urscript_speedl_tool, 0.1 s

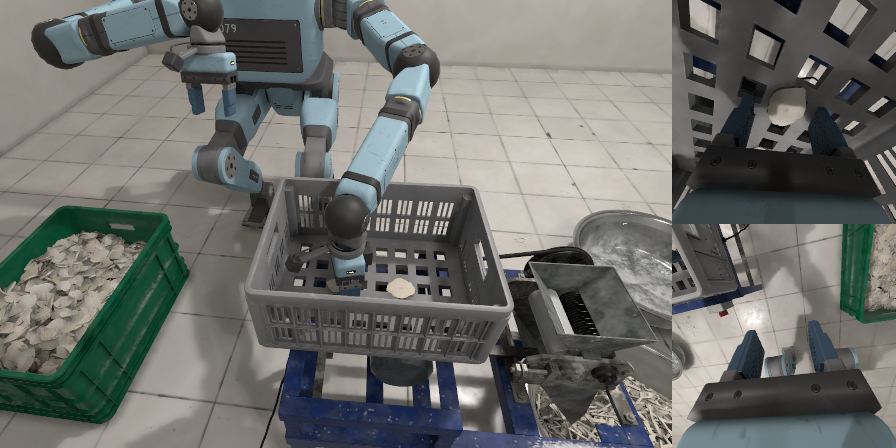R -252 339 714, -3 97 -26, -99 0 13, 56. L 15 591 465, 0 100 0, -16 0 99, 68. Camera 1195, -1 68 73, 100 1 0

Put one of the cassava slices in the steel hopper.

speedl(in_tool([0.000, 0.000, 0.000, 0.00, 0.00, 0.00]), a=5) # right
rq_move(103) # right
speedl(in_tool([0.003, -0.003, 0.019, -0.01, 0.00, -0.04]), a=5) # left
rq_move(69) # left
